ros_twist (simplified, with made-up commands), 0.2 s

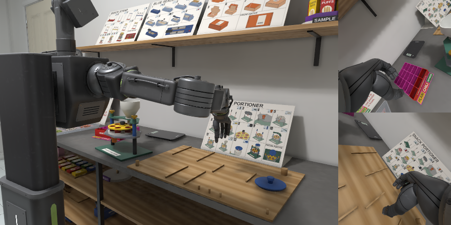R 414 -447 153, 0 1 -100, 98 18 0, 56, tips 13 5 105, 18 73 105, 3 74 105, -11 74 102, -23 76 91. L 503 365 331, 0 0 -100, -92 39 0, 32, tips 12 -17 105, 20 -62 106, 5 -61 105, -8 -34 55, -18 -33 50. Base. Camera -536 -783 420, 85 51 -16, 52 -86 1

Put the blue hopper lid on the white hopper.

right_twist: {linear: {x: -0.021, y: -0.221, z: -0.076}, angular: {x: -0.01, y: -0.01, z: -0.08}}
right_gripper: {position: 0.056}
right_thumb: {thumb_x: 0.000, thumb_y: 0.000, thumb_z: 0.000}
right_index: {index_x: 0.000, index_y: 0.000, index_z: 0.000}
right_middle: {middle_x: 0.000, middle_y: 0.000, middle_z: 0.000}
right_ring: {ring_x: 0.000, ring_y: 0.000, ring_z: 0.000}
right_little: {little_x: 0.000, little_y: 0.000, little_z: 0.000}
left_twist: {linear: {x: 0.000, y: 0.000, z: 0.000}, angular: {x: 0.00, y: 0.00, z: 0.00}}
left_gripper: {position: 0.032}
left_thumb: {thumb_x: 0.000, thumb_y: 0.000, thumb_z: 0.000}
left_index: {index_x: 0.000, index_y: 0.000, index_z: 0.000}
left_middle: {middle_x: 0.000, middle_y: 0.000, middle_z: 0.000}
left_ring: {ring_x: 0.000, ring_y: 0.000, ring_z: 0.000}
left_little: {little_x: 0.000, little_y: 0.000, little_z: 0.000}
cmd_vel: {linear: {x: 0.000, y: 0.000}, angular: {z: 0.00}}
